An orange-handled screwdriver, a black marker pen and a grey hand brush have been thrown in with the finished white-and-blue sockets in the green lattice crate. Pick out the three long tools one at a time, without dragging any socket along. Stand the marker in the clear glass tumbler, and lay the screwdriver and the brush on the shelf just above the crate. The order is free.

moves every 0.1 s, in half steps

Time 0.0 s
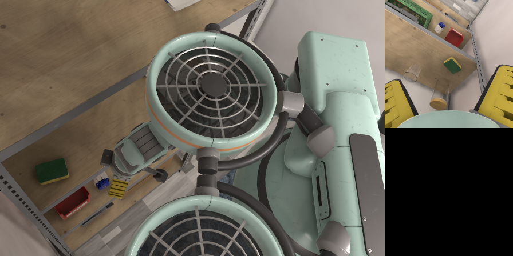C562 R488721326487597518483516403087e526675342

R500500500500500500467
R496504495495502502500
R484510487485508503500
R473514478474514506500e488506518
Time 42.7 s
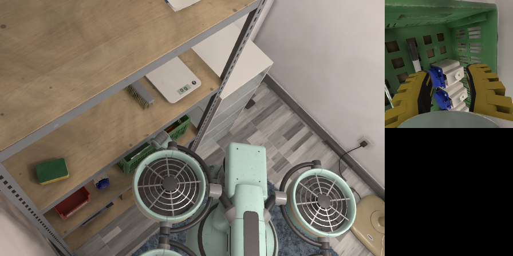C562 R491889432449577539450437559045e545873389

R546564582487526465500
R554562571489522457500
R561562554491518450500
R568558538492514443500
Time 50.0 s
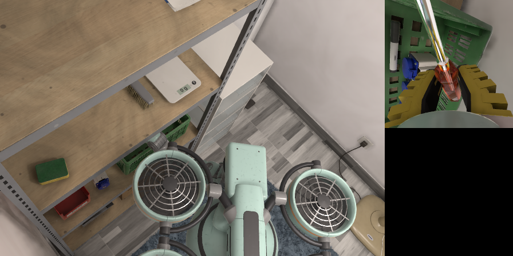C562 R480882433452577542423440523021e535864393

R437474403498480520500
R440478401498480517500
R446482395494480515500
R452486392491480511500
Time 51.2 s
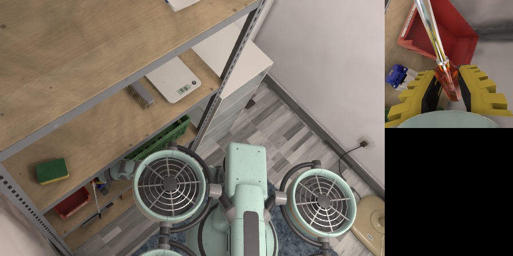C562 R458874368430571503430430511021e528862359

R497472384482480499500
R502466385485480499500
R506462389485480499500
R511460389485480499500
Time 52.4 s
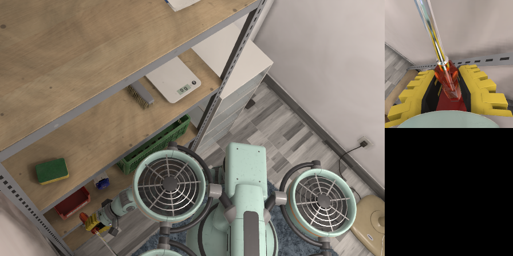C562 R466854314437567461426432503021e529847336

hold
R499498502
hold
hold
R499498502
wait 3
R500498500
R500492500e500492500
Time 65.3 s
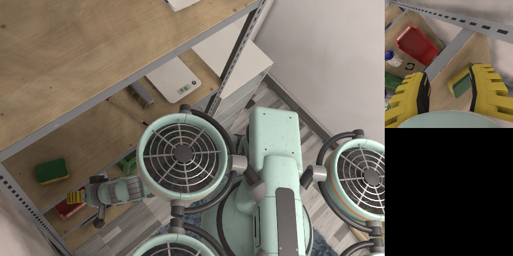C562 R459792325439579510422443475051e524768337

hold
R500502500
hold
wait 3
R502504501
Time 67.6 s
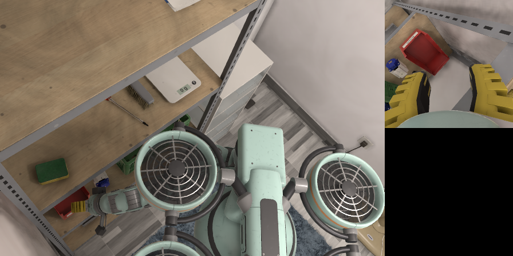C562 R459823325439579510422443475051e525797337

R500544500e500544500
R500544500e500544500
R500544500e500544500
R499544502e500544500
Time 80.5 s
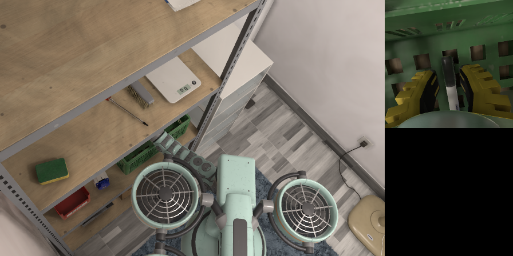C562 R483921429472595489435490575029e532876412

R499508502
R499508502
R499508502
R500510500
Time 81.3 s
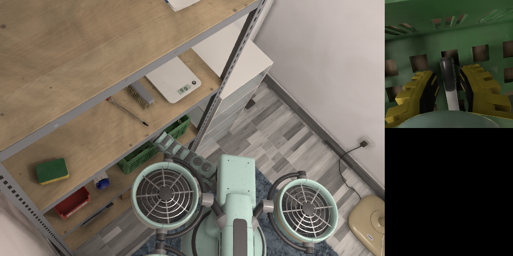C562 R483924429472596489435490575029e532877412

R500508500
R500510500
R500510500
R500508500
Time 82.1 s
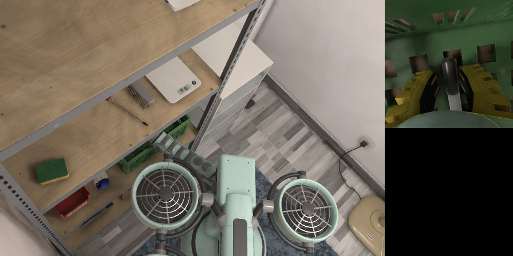C562 R484927429474596488434492575029e532877412

R508502490494500494500
R508502490494500494500
R508502490494500494500
R508502490494500494500
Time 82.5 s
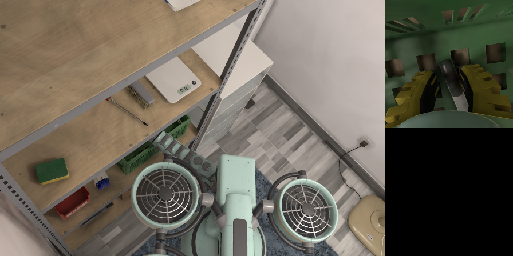C562 R485928427478596484434498575029e531876413

R507502492
R506500494498500499500
R505502496
R502508496
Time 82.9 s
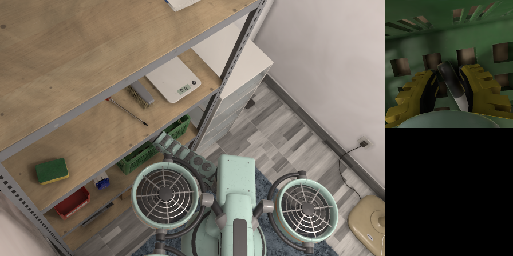C562 R487928425479596482434500575029e532877412

R501510498
R501510498
R500500500
hold
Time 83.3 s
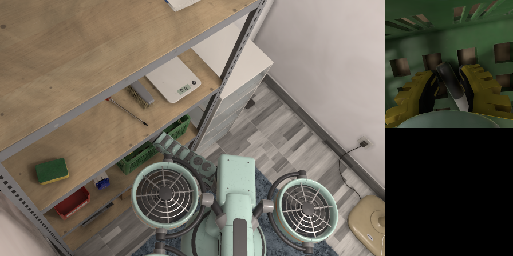C562 R487928425479596482434500575029e532878412

hold
hold
hold
hold
R501500498500500500482
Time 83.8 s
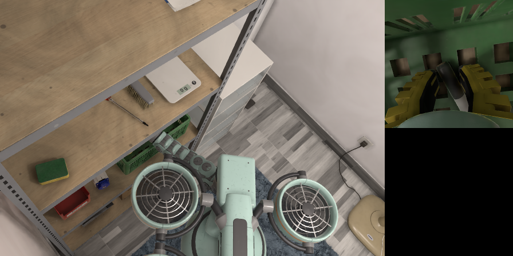C562 R487928425479596482434500575029e532877412

hold
hold
hold
hold
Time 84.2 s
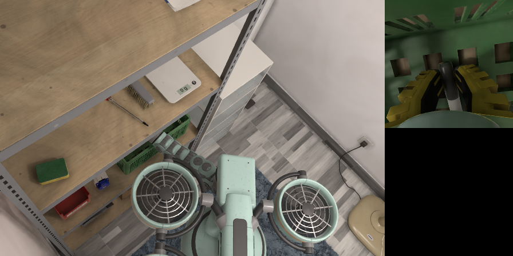C562 R487928425479596482434500575018e532878412

hold
hold
hold
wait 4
R499478497
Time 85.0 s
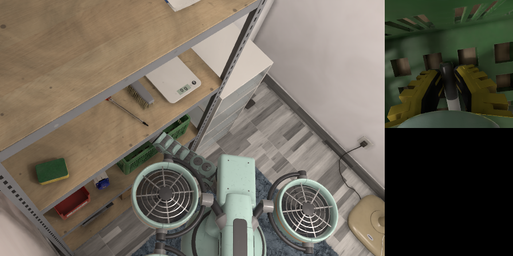C562 R487928425479596482434500575017e532878412

R499454497
R492424507504502505500
R485410519508504511500
R475400529513508518500
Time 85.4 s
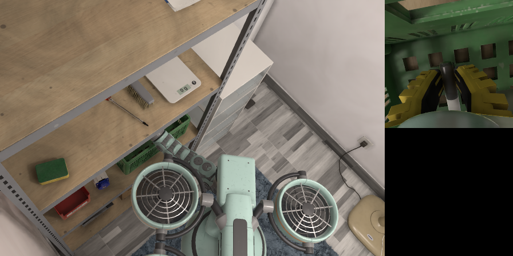C562 R485915426476596485435495576017e532872412

R467402535519510524500
R462404532522512526500
R459406525525512530500
R450412511522510530500
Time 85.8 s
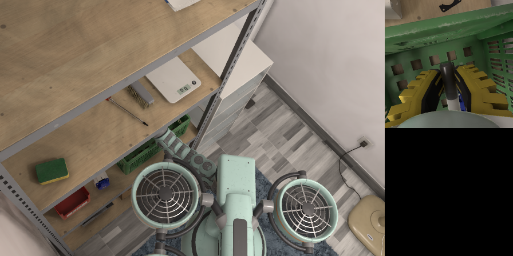C562 R479895432459591501444474579017e532865412

R446418495521510532500
R436428467519508531500
R432446442516506529500
R431464418510502524500
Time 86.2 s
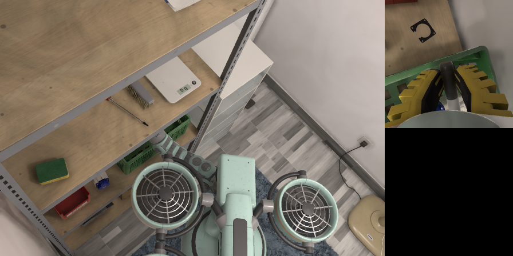C562 R466881427441579515456453577017e528863403

R438476409506500519500
R448486400501500514500
R457492396499500511500
R463496393496498507500
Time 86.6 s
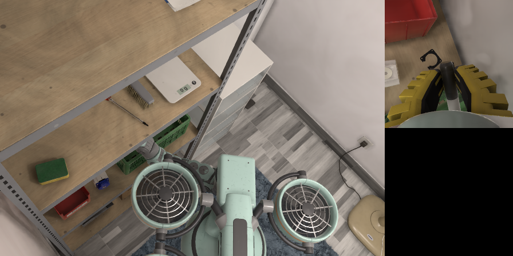C562 R455877408433572516462447576017e522865388

R469500391494498506500
R476504391493498505500
R482508387490498506500
R488510389489498503500
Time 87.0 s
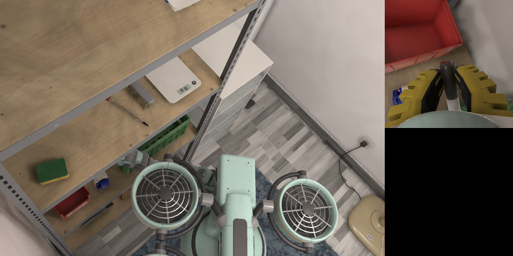C562 R450878386430570512463450578017e519867373

R492512386487498502500
R498512387488498500500
R504510386486498501500e502516426
R510508387487498499500
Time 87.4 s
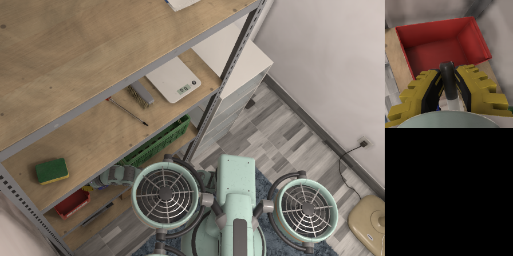C562 R449880363429570504462456582017e519869359

R513504389486498501500
R518498389486498501500
R521496391487498499500
R525496397488498500500
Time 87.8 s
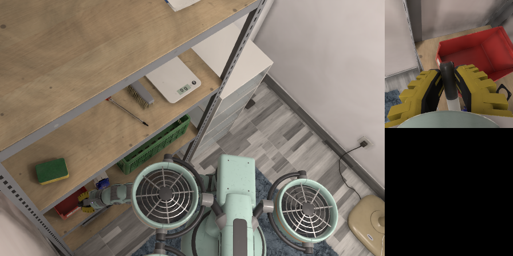C562 R453880340428570497461464585017e522870344

R525496409488498500500
R521498429491498500500
R515498451494500499500
R509498475
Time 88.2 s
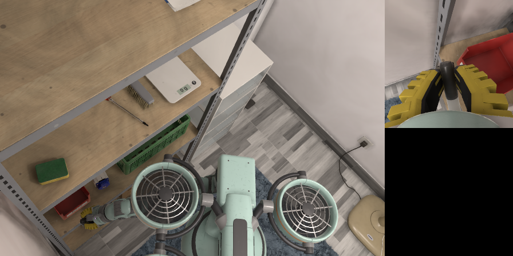C562 R457880325428569492461470587017e525870335

hold
R500502500
hold
hold
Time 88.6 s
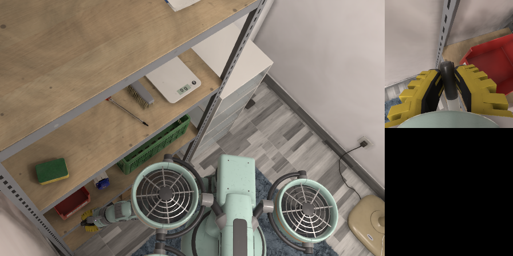C562 R457880324428569491461470587017e526870334

R500498500
R500492500e498496499
R500484500e498488499
R500476500e501478498
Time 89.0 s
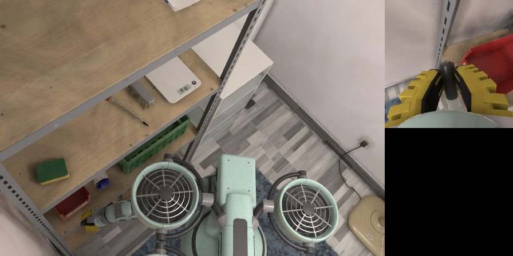C562 R457877324428569491461470587017e526869334

R499470502e503470499
R500464500e503462499
R500458500e502458501
R500448500e499452502
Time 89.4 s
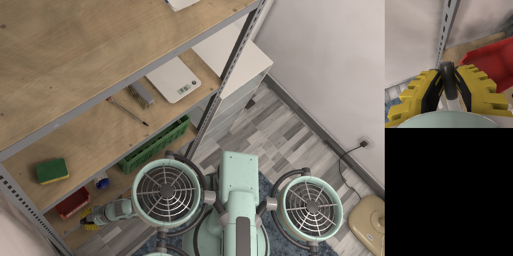C562 R457870324428569491461470587017e526862334

R499452502e499456502
R500458500e500460500
R500464500e503464499
R500462500e501464498
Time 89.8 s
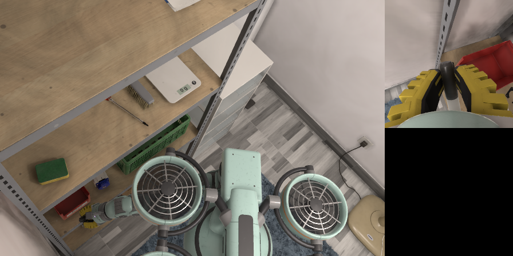C562 R457862324428569491461470587017e525853334

R500458500e501460498
R500456500e502456501
R500460500e502460501
R500464500e502464501
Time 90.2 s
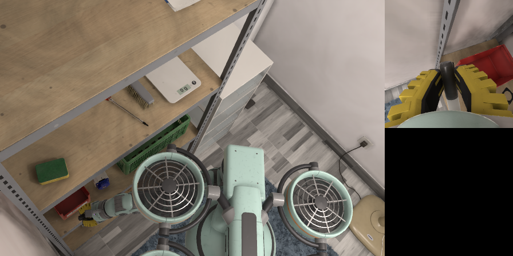C562 R457853324428569491461470587017e525845334

R500466500e503466499
R500464500e500462500
R500458500e500458500
R500460500e500460500
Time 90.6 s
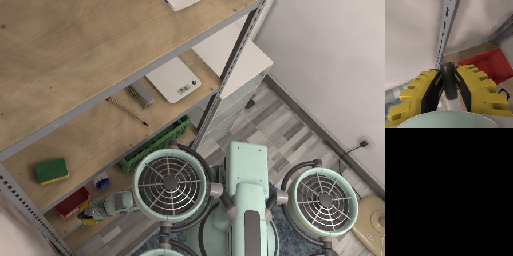C562 R457845324428569491461470587017e525837334

R500464500e500464500
R500466500e503466499
R500462500e501464498
R500456500e500456500
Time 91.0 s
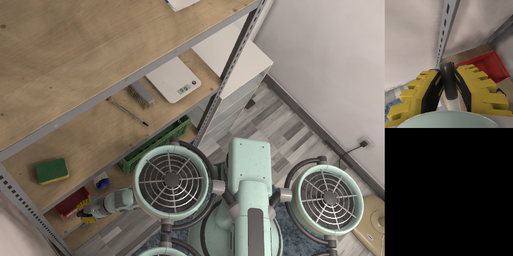C562 R457839324428569491461470587017e525830334

R499456502e502456501
R500456500e502456501
R500458500e500460500
R500464500e500464500
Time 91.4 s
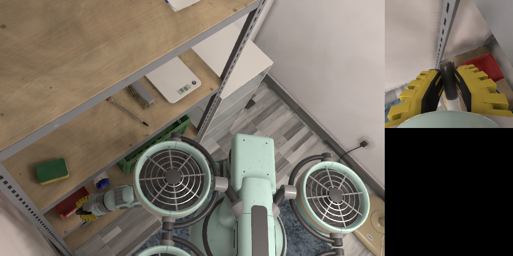C562 R457830324428569491461470587017e525821334

R500464500e500464500
R499462502e502462501
R500460500e501462498
R500458500e500458500
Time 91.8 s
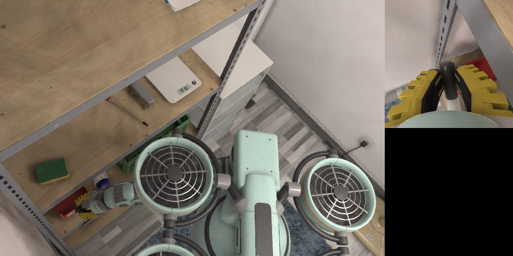C562 R457821324428569491461470587017e525814334

R501458498e503458499
R500460500e502460501
R499462502e500464500
R500462500e500462500
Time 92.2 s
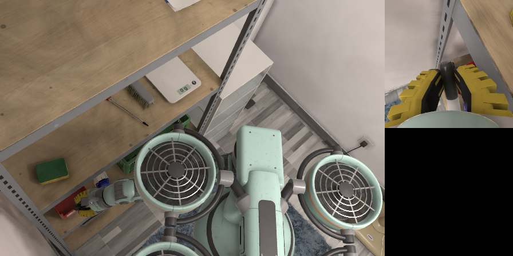C562 R457813324428569491461470587017e525806334

R501462498e503462499
R501464498e503464499
R499466502e500466500
R500460500e501462498
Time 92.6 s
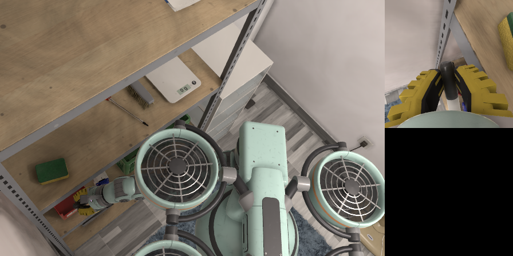C562 R457806324428569491461470587017e525798334

R500458500e500456500
R500454500e503456499
R500458500e503458499
R500462500e503460499
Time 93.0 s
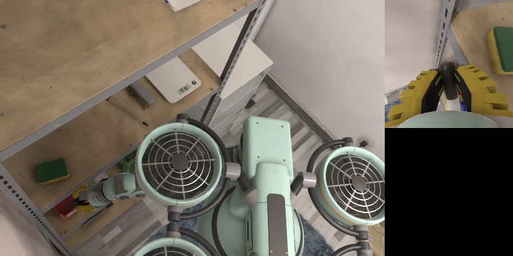C562 R457797324428569491461470587017e525790334

R501470498e505466498
R500478500e503478499
R499488502e497488501
Re500496500
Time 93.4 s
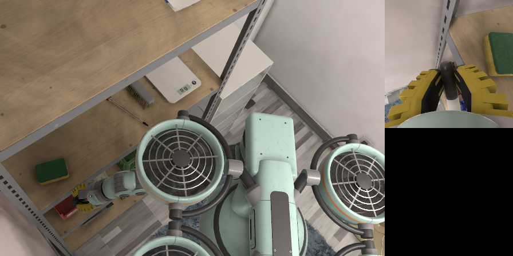C562 R457793324428569491461470587017e526785334

hold
hold
hold
R498496504499500502500
R489492519498504504500
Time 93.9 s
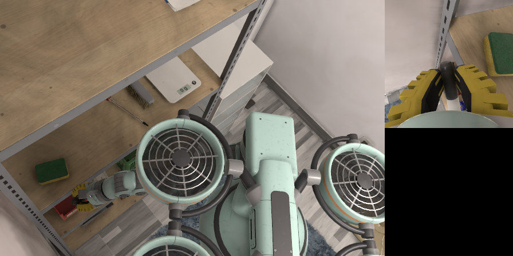C562 R457793324428569491461470587017e526784334

R478488540496508507500
R466482566492514510500
R459478583491518511500
R454476596491520513500
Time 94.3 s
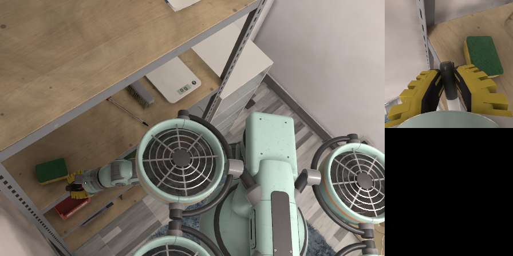C562 R451790335424564495470472591017e522784341

R454476600490520515500
R456474604489522517500
R459472603488522518500
R464466603489522519500
